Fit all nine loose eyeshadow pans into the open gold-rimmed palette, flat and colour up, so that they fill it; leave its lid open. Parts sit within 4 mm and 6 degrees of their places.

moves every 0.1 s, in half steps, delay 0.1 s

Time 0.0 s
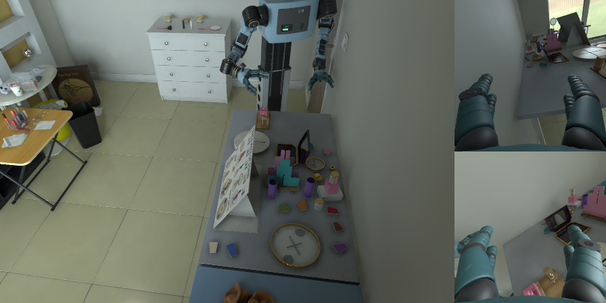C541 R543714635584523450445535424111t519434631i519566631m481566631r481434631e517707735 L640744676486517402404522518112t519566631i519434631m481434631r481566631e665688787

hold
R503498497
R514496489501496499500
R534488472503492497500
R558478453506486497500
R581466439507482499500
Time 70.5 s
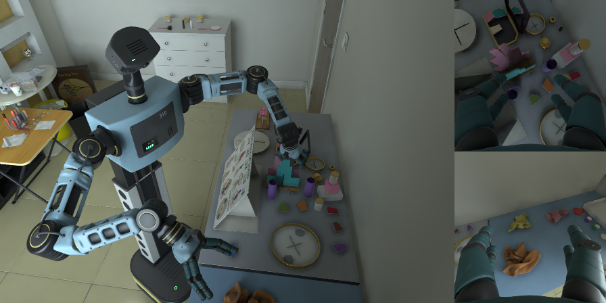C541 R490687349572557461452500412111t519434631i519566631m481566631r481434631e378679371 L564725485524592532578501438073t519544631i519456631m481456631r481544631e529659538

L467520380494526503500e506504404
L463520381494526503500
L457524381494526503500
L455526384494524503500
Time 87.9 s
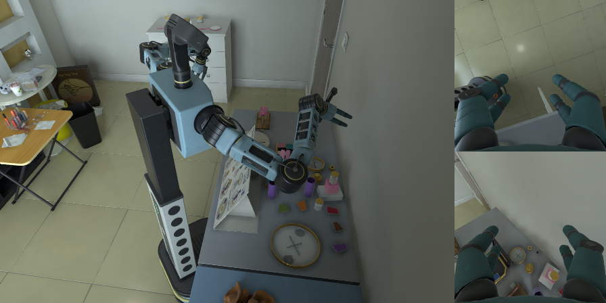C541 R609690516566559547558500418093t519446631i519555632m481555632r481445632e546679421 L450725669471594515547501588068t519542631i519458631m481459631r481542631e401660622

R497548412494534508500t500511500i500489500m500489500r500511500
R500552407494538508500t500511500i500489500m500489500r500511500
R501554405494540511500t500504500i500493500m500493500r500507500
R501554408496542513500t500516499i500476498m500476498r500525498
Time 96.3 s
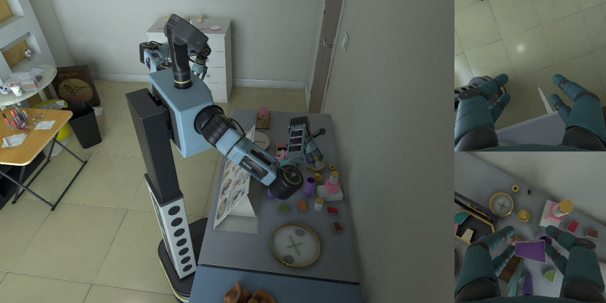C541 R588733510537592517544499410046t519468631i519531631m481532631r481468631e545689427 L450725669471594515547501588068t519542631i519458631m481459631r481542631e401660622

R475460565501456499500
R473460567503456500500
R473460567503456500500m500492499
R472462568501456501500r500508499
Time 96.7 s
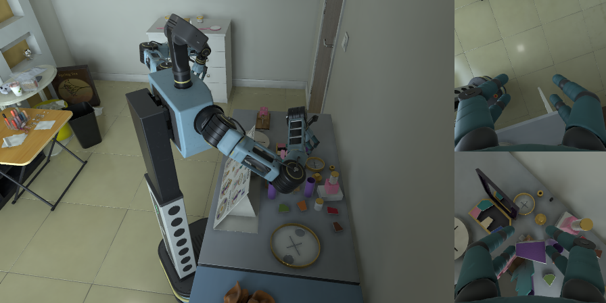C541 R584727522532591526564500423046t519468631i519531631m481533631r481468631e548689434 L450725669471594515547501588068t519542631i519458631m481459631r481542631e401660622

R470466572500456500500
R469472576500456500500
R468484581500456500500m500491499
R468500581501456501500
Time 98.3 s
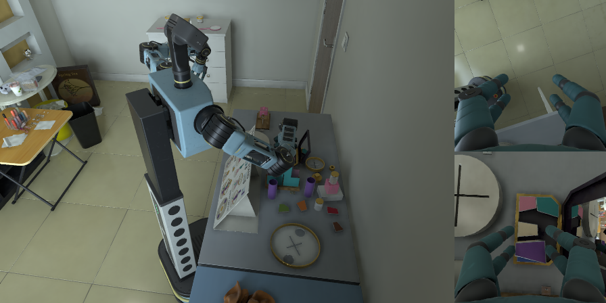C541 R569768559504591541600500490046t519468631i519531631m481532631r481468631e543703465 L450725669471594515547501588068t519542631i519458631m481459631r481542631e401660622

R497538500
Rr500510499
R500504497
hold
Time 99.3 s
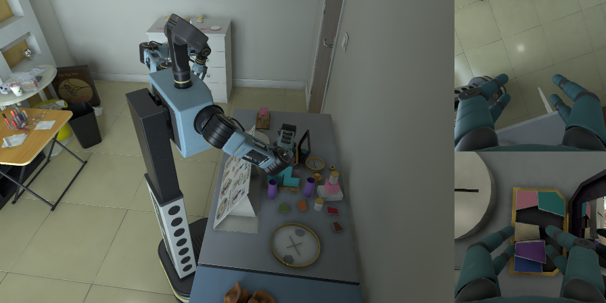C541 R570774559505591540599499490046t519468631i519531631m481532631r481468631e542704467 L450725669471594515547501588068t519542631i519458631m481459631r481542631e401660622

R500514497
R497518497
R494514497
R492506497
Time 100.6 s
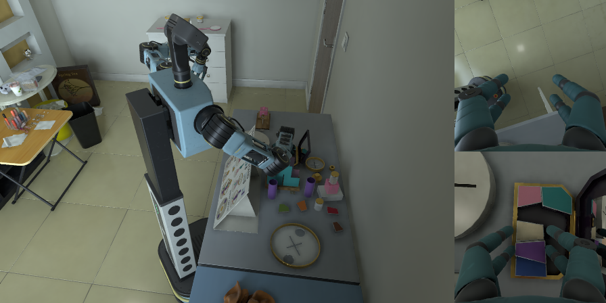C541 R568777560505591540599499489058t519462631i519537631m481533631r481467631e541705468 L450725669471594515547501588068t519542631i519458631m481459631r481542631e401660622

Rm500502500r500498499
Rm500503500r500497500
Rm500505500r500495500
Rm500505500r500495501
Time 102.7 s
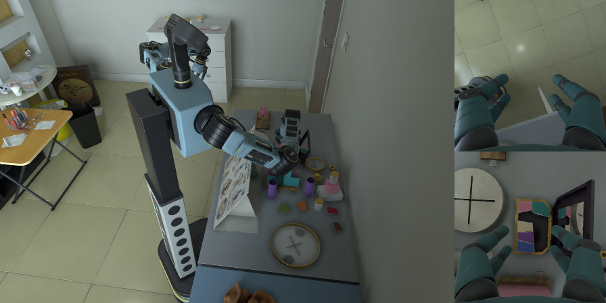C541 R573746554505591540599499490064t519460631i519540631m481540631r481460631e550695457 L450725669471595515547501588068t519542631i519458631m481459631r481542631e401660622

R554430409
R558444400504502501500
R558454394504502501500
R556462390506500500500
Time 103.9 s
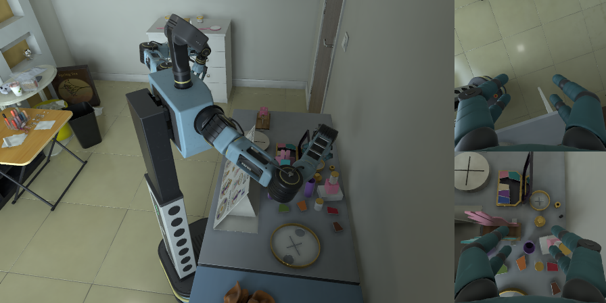C541 R590728495507587549599499488064t519460631i519540631m481540631r481460631e536671407 L450725668471594515547501588068t519542631i519458631m481459631r481542631e401660622

R442552405507502501500
R436570422506502500500
R433586442506500500500
R433598459506500500500
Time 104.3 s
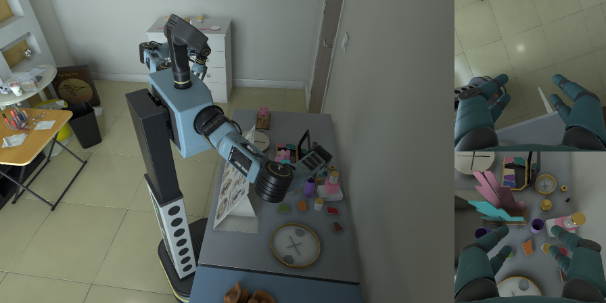C541 R579738479507584553599499487064t519460631i519540631m481540631r481460631e528657400 L450725668471594515547501588068t519542631i519458631m481459631r481542631e401660622

R435604475506500500500
R436606487506502500500
R439602493506502500500
R446594494
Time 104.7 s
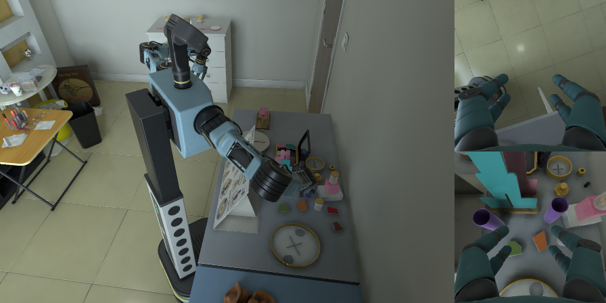C541 R568757475508582556599500487064t519460631i519540631m481540631r481460631e528662400 L450725668471594515547501588068t519542631i519458631m481459631r481542631e401660622

R455578494503500500500
R462562496
R473542496
R486522497
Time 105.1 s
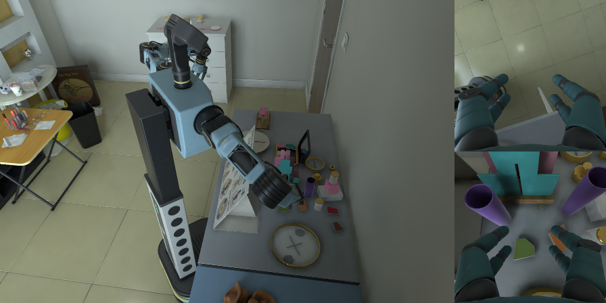C541 R560771475508581558599500487064t519460631i519540631m481540631r481460631e529669401 L450725668471594515547501588068t519542631i519458631m481459631r481542631e401660622

hold
hold
hold
R500498500501500499500
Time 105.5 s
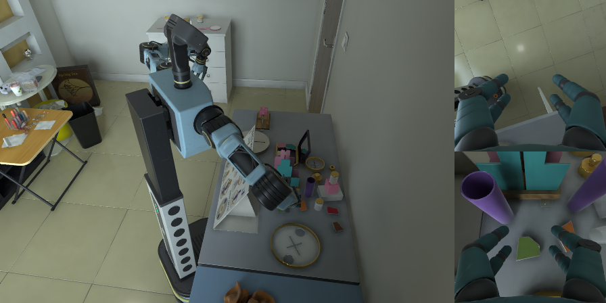C541 R559772475508581558599500487064t519460631i519540631m481540631r481460631e529669401 L450725668471594515547501588068t519542631i519458631m481459631r481542631e402660622

hold
hold
Re506496503
hold
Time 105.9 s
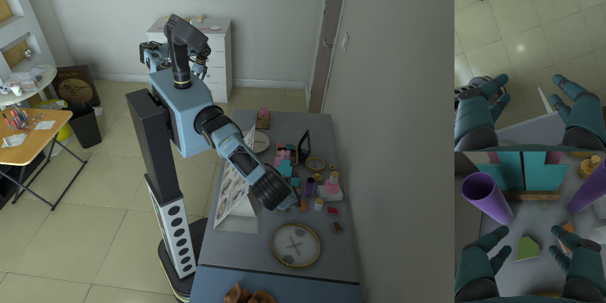C541 R559772475508581558599500486064t519460631i519540631m481540631r481460631e529669401 L450725668471594515547501588068t519542631i519458631m481459631r481542631e402660622

hold
R497504497t500501500i500499500m500498500r500501500e510498504
R496520499501500501500t500512500i500488500m500489500r500512500
R494534500t500509499i500486499m500486499r500514499
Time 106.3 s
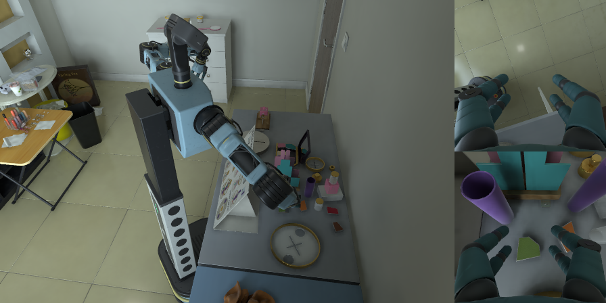C541 R559774475508581559599500486053t519466631i519535631m481535631r481465631e530669402 L450725668471594515547501588068t519542631i519458631m481459631r481542631e402660622

R492538497t500503500i500496500m500496500r500503500
R494530497t500502500i500498500m500498500r500502500
R499516496t500515497i500480495m500481495r500520495
Rt500504500i500497500m500498500r500503500
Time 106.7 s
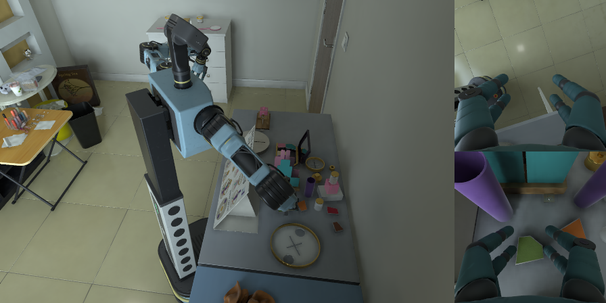C541 R558779475508581559599500487031t519475630i519522630m481528630r481471631e531673404 L450725668471594515547501588068t519542631i519458631m481459631r481542631e401660622

Rt500507499i500487497m500486497r500515497
Rt500495502i500508502m500500501r500501500
hold
Rt500496501r500501500
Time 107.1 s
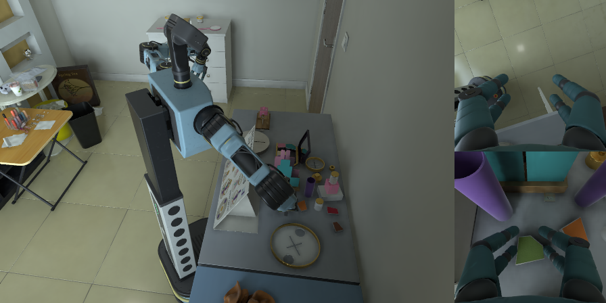C541 R558779475508581559599500486037t519473631i519526631m481530631r481470631e531673404 L450725669471594515547501588068t519542631i519458631m481459631r481542631e402660622

hold
Rm500498500r500502500
Rm500497500
R500496500r500503500
R506486494
R513470490m500497500
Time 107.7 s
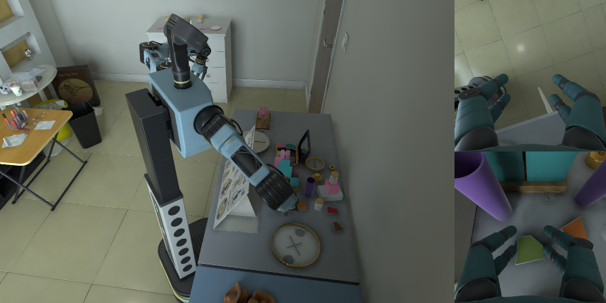C541 R559779475508581559599500486040t519472631i519528631m481530631r481470631e531672404 L450725668471594515547501588068t519542631i519458631m481459631r481542631e402660622

R523452483r500504500
R531438477m500496500
R540420472m500496499r500504499
R547408467r500504499
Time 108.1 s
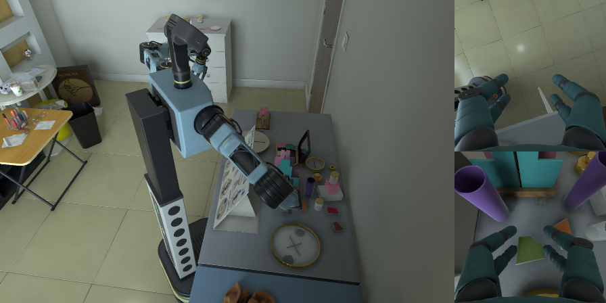C541 R563770472508581558599500486040t519472631i519528631m481530632r481471632e529665400 L450725668471594515547501588068t519542631i519458631m481459631r481542631e401660622

R552396465500502500500m500495499
R555392465501506501500
R557390469501514501500r500505499
R561390476500522500500m500495499
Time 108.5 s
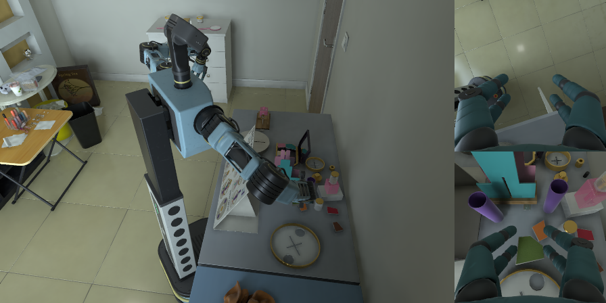C541 R573751465509581558599501484040t519472631i519528631m481529631r481471631e523655397 L450725668471594515547501588068t519542631i519458631m481459631r481542631e402660622

R566394490500528500500e477476492
R572398507500532500500
R574408531500534500500r500505499
R574420554500536500500m500494499
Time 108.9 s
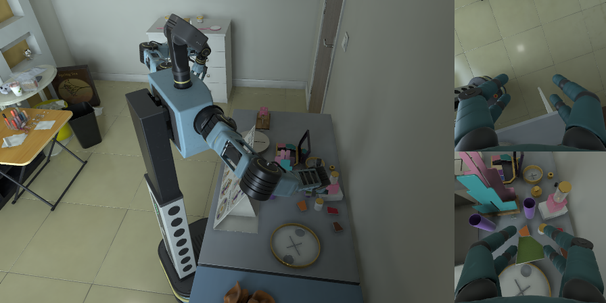C541 R586732465519581555594501467040t519472631i519528631m481529631r481471631e520652396 L450725668471594515547501588068t519542631i519458631m481459631r481542631e402660622

R571440579501538499500
R567456595501540499500r500506499
R558472609501542499500
R548482616501544499500m500494498
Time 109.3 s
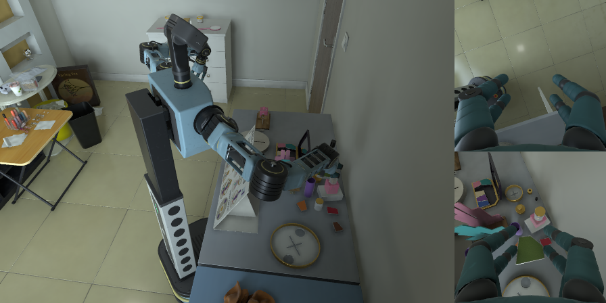C541 R599722479530582549584501446040t519472631i519528631m481529631r481471631e530660401 L450725668471594515547501588068t519542631i519458631m481459631r481542631e402660622

R534490622501546499500
R523496624500546497500
R507502626500546497500m500493499
R496508626500546497500r500507498
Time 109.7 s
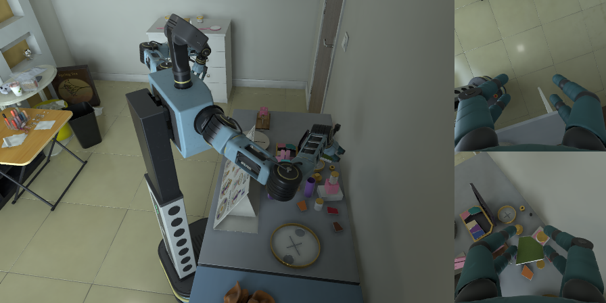C541 R606721500543582538566501425040t519472631i519528631m481529631r481471631e544675416 L451725668471594515547501588068t519542631i519458631m481459631r481542631e401660622

R480512624501546499500
R470516623501544499500
R461524622501544499500
R455528619499544499500
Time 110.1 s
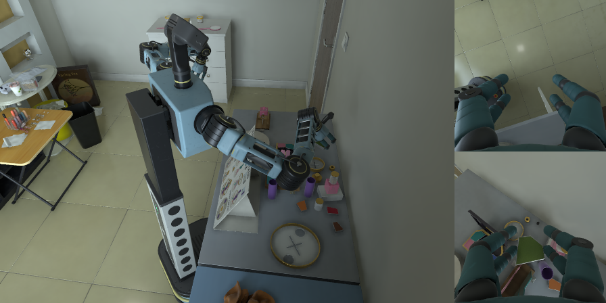C541 R603723523553581525542501409040t519472631i519528631m481529631r481471631e552686439 L450725669471594515547501588068t519542631i519458631m481459631r481542631e401660622

R449536616499544499500r500507499
R444544613499542499500m500492499e499516648
R441558605500540500500e493498640
R444572591500538500500e487484632
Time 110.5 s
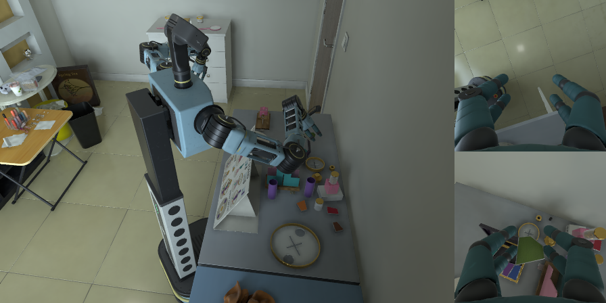C541 R595730543558581509515500401040t519472631i519528631m481529631r481471631e552689466 L450725669471594515547501588068t519542631i519458631m481459631r481542631e401660622

R448590564500538500500e480486610
R456606535501536499500r500508499e475492591
R465616504501532499500e475500565
R475614480501530499500e475512542
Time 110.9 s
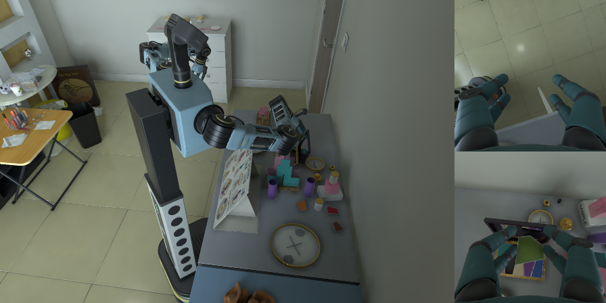C541 R586750554559581493489500401040t519472631i519528631m481529631r481471631e548688483 L450725669471594515547501588068t519542631i519458631m481459631r481542631e401660621

R480606466500524500500e475522528
R483594466501518501500e479522518
R486576472501510501500m500492498r500509499e482522513
R489560480e483520509
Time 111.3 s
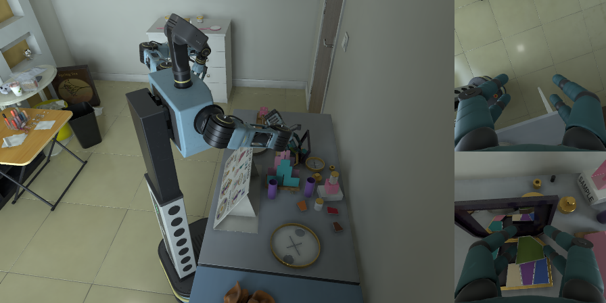C541 R583768549557581486476500403040t519472631i519528631m481529631r481471631e544692487 L450725669471594515547501588068t519542631i519458631m481459631r481542631e401660621

R493536487
R497514492
hold
Rm500491499r500509498
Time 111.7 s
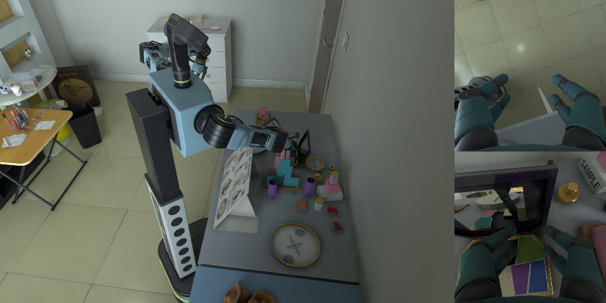C541 R582772547557581486476500403040t519472631i519528631m481529631r481471632e543693487 L450725669471594515547501588068t519542631i519458631m481459631r481542631e401660622

hold
R500500497
R499504496m500491498
R499510496500502497500
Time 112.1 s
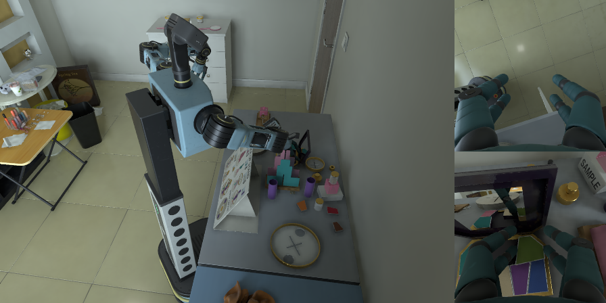C541 R582773547557581486476500403040t519472631i519528631m481529631r481471631e543693487 L450725669471594515547501588068t519542631i519458631m481459631r481542631e401660622

R499516496
R497520497501500499500
R496514499m500490498
R494506497e500498506
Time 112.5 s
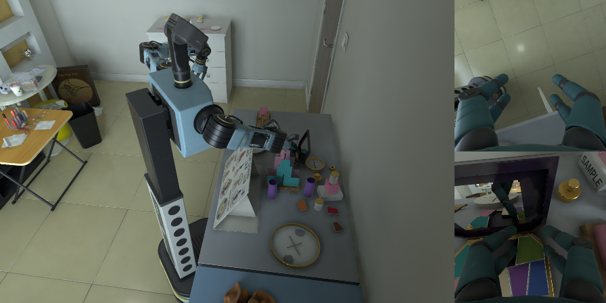C541 R582776547558580486475501403040t519472631i519528631m481529631r481471631e541695488 L450725669471594515547501588068t519542631i519458631m481459631r481542631e401660622

Re503494508
hold
Rr500509497
hold
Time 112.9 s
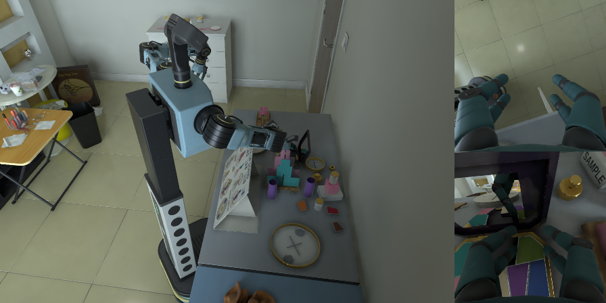C541 R581776547558580486475501403040t519472631i519528631m481529631r481471631e542694488 L450725669471594515547501588068t519542631i519458631m481459631r481542631e401660622

hold
Rr500510498
hold
hold
R499498496m500489498
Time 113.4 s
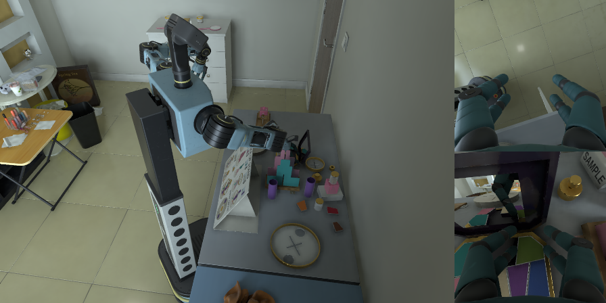C541 R581776547558580486475501403040t519472631i519528631m481529631r481471631e542694488 L450725669471594515547501588068t519542631i519458631m481459631r481542631e401660622

hold
hold
hold
Rt500488500i500512500m500502499r500498500
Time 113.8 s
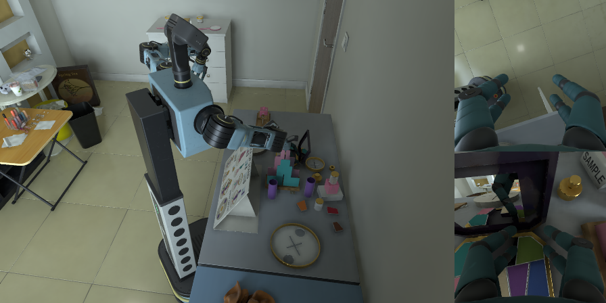C541 R581776547558580486475501403040t519472631i519528631m481529631r481471631e542694488 L450725669471594515547501588068t519542631i519458631m481459631r481542631e401660622

Rm500504499r500496500
Rt500491500m500506499r500494500
Ri500504500m500507500r500493500
Rm500507501r500493501
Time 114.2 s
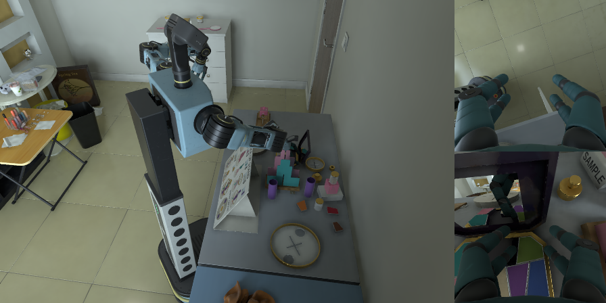C541 R581776547558580486475501403062t519461631i519539631m481534630r481466631e542694488 L450725669471594515547501588068t519542631i519458631m481459631r481542631e401660622

Rm500506501
Rr500496500
Rm500502500
hold
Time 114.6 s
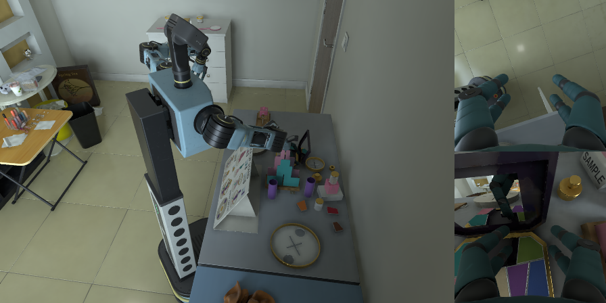C541 R581776547558580486475501403063t519461631i519540631m481540631r481460631e542694488 L450725669471594515547501588068t519542631i519458631m481459631r481542631e401660622

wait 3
R501488496
R504470496
R510446493
R511426492
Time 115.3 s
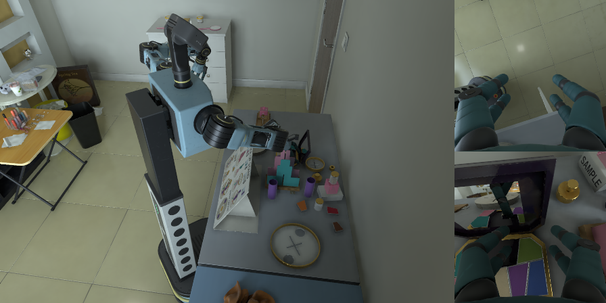C541 R582772547558580486476501403063t519461631i519540631m481540631r481460631e544692486 L450725669471594515547501588068t519542631i519458631m481459631r481542631e401660622

R517406489
R520392489
R523382483
R521380476
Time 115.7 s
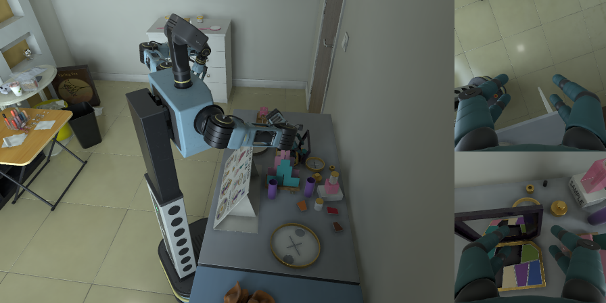C541 R585753545558580487476501403063t519461631i519540631m481540631r481460631e552683480 L450725669471594515547501588068t519542631i519458631m481459631r481542631e401660622

R520386458e535436450
R517398435e532442431
R515422411499496501500
R511448390499490501500
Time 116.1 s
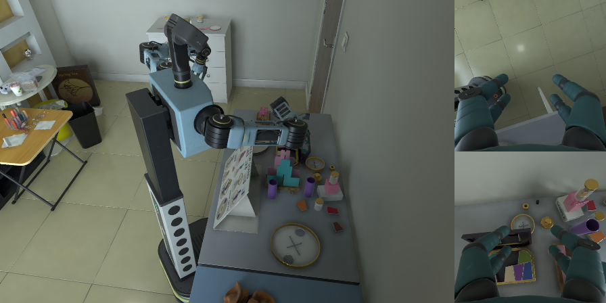C541 R589733533558581488478501403063t519461631i519540631m481540631r481460631e558673467 L450725669471595515547501588068t519542631i519458631m481459631r481542631e401660622

R507478377499484501500
R501500371500480503500
R501516371499478504500
R506526373499478504500
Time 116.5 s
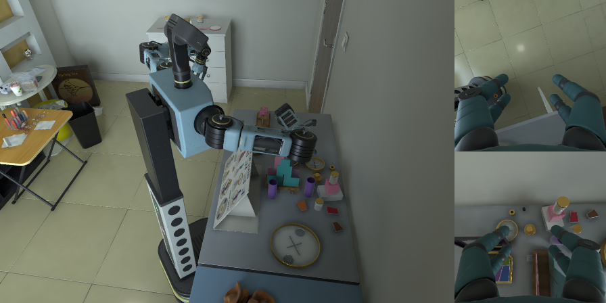C541 R590733510558581495490501400063t519460631i519540631m481540631r481460631e557669442 L450725669471595515547501588068t519542631i519458631m481459631r481542631e401660622

R511534376499478504500
R518540380499478504500
R524548383499476504500
R531552387497476503500
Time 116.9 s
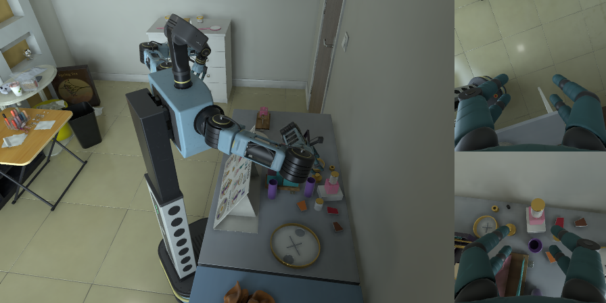C541 R594741489556583503505501400063t519460631i519540631m481540631r481460631e548668420 L450725669471595515547501588068t519542631i519458631m481459631r481542631e401660622

R535556391499478501500
R541558397500480503500
R547562400500482503500
R551564404499484501500
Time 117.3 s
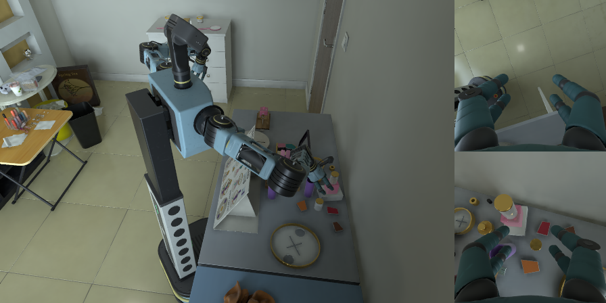C541 R600751473554584509516500401063t519460631i519540631m481540631r481460631e539667409 L450725668471595515547501588068t519542631i519458631m481459631r481542631e401660622

R551566407500488500500
R551566409500494500500
R548562415e511506511
R542558424e513512516
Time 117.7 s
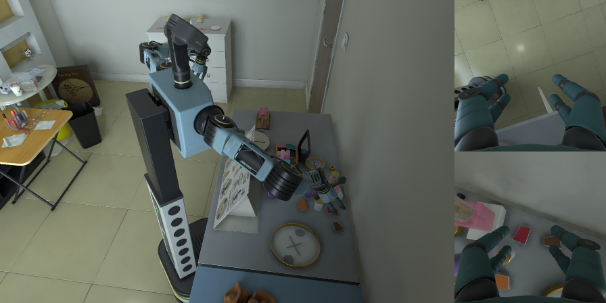C541 R610763457553584512522500402063t519460631i519540631m481540631r481460631e538668409 L450725668471594515547501588068t519542631i519458631m481459631r481542631e401660622

R534550438e516514518
R520546452
R510532470
R503516486
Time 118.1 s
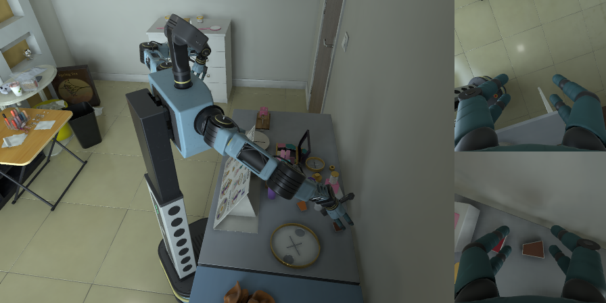C541 R615772447553584512522500402063t519460631i519540631m481540631r481460631e541671412 L451725668471594515547501588068t519542631i519458631m481459631r481542631e401660622

hold
hold
hold
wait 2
R499500501
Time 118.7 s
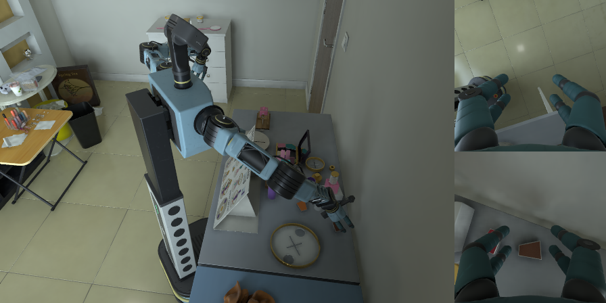C541 R615772447553584512522500402063t519460631i519540631m481540631r481460631e541671412 L450725668471594515547501588068t519542631i519458631m481459631r481542631e401660622

hold
hold
hold
R496520499t500506500i500494500m500494500r500506500
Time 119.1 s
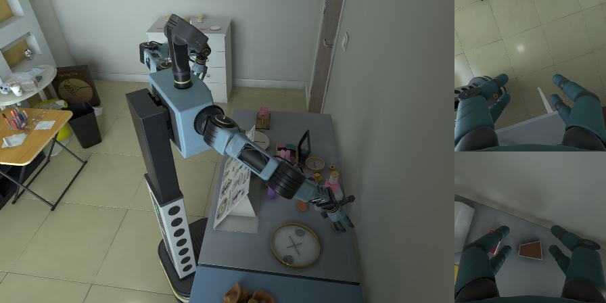C541 R615773447553584512521500402063t519460631i519540631m481540631r481460631e541671412 L450725668471594515547501588068t519542631i519458631m481459631r481542631e401660622

R493538499t500503500i500495500m500495500r500505500
R493542499t500515497i500477496m500477496r500523496
R496530499t500505500i500495500m500495500r500505500
R499516499t500505500i500497500m500496500r500504500
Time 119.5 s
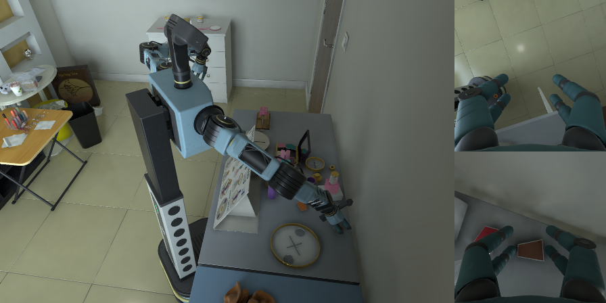C541 R614779447553584512522500402039t519471630i519526630m481530631r481470630e542675414 L450725669471594515547501588068t519542631i519458631m481459631r481542631e401660622

Rt500507499i500488497m500486497r500514497
R499502499t500518495i500472490m500470490r500530490
Rt500499501i500503501m500499501r500501501
Rt500493502i500512503
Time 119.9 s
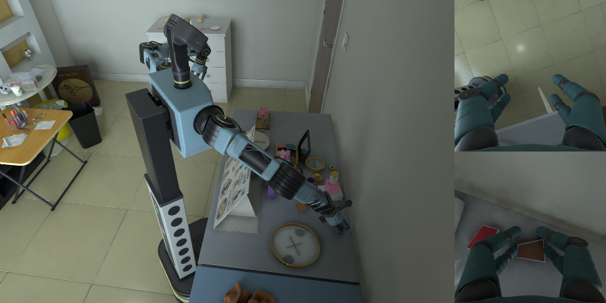C541 R614779447553584512521500402013t519482628i519511626m481529631r481472630e542675415 L450725668471594515547501588068t519542631i519458631m481459631r481542631e401660622

Rr500499501
Rm500498500
Rr500501500
hold
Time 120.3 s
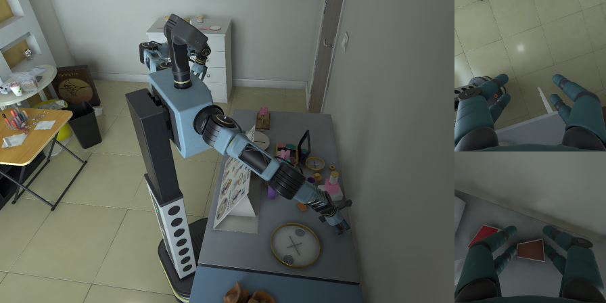C541 R614779447553584512521500402040t519472631i519528631m481530631r481470631e542675415 L450725669471594515547501588068t519542631i519458631m481459631r481542631e401660622

R500498497m500497500r500502500
R500486500
R500470503
R500446508
R499428513m500497499r500503499
